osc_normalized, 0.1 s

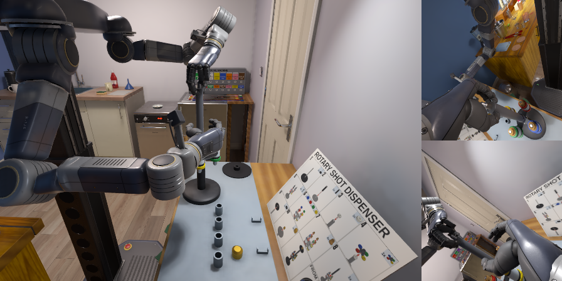R 440 -176 356, -29 96 1, 96 29 -1, 44, tips 15 17 124, 24 77 126, 6 76 125, -10 40 66, -21 39 59. L 421 -34 426, 1 0 -100, 57 82 0, 19, tips 16 -28 124, 24 -61 125, 6 -64 125, -10 -42 57, -22 -42 52. Base. Camera 485 -735 565, -3 91 -42, 100 3 0

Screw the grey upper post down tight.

[0.000, 0.000, 0.000, 0.000, 0.000, 0.000, 0.07, 0.000, 0.000, 0.000, 0.000, 0.000, 0.000, 0.000, 0.000, 0.000, 0.000, 0.000, 0.000, 0.000, 0.000, 0.000, -0.001, -0.002, 0.000, -0.005, -0.002, -0.162, 0.91, 0.000, 0.000, 0.000, 0.000, 0.000, 0.000, 0.000, 0.000, 0.000, 0.000, 0.000, 0.000, 0.000, 0.000, 0.000, 0.000, 0.000, 0.000]
